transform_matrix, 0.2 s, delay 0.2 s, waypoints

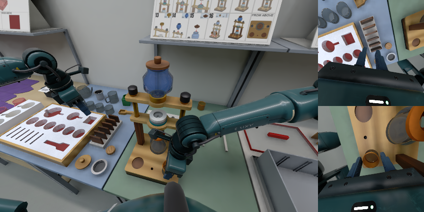R 306 -4 847, 1 20 -98, 100 -9 -1, 54. L 442 340 962, 15 -14 -98, -67 -74 0, 25. Base. Head 6 39. Camera 114 9 1276, 77 8 -63, 10 -99 0
right matrix: 0.093 0.996 0.013 0.306 0.974 -0.094 0.204 -0.004 0.204 -0.007 -0.979 0.847; gripper: 0.054
left matrix: 0.727 -0.670 0.152 0.442 -0.655 -0.743 -0.139 0.340 0.206 0.001 -0.979 0.962; gripper: 0.025
base: 0.000 0.000 0.000
head: 0.104 0.682

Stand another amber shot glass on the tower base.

right matrix: 0.091 0.996 0.022 0.307 0.972 -0.093 0.215 -0.014 0.216 0.002 -0.976 0.887
left matrix: 0.727 -0.670 0.152 0.443 -0.655 -0.743 -0.139 0.339 0.206 0.001 -0.979 0.963
